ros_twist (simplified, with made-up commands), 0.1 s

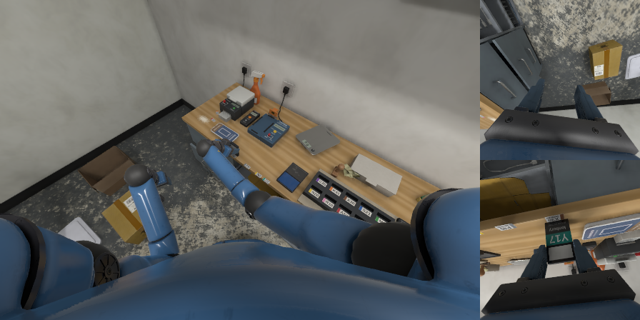R 623 5 70, 51 -51 -70, 71 70 0, 51. L 423 341 79, 28 10 -95, -34 94 0, 59. Base. Camera 99 -4 765, 54 -3 -84, -6 -100 0

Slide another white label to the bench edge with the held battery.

right_twist: {linear: {x: -0.006, y: 0.006, z: 0.000}, angular: {x: 0.00, y: 0.00, z: 0.00}}
right_gripper: {position: 0.044}
left_twist: {linear: {x: 0.000, y: 0.000, z: 0.000}, angular: {x: 0.00, y: 0.00, z: 0.00}}
left_gripper: {position: 0.059}
cmd_vel: {linear: {x: 0.000, y: 0.000}, angular: {z: 0.00}}
